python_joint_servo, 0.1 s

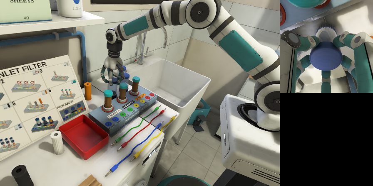R joints 11 53 68 0 59 -9, 721 -130 113, 0 0 -100, 100 -4 0, 50, tips 0 -33 147, 31 -10 146, 19 26 146, -20 27 146, -32 -11 147. Torso joints 746. Base. Camera 350 576 599, 23 -79 -57, -92 -36 14
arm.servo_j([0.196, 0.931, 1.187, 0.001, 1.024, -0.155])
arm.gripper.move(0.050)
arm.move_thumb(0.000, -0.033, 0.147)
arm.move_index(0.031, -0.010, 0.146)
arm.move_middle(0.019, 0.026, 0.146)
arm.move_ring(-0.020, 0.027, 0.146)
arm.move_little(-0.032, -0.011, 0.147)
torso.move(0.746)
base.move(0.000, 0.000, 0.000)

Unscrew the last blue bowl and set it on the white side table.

arm.servo_j([0.195, 0.934, 1.186, 0.001, 1.024, -0.153])
arm.move_thumb(0.000, -0.033, 0.146)
arm.move_index(0.030, -0.010, 0.146)
arm.move_middle(0.018, 0.027, 0.146)
arm.move_ring(-0.020, 0.026, 0.146)
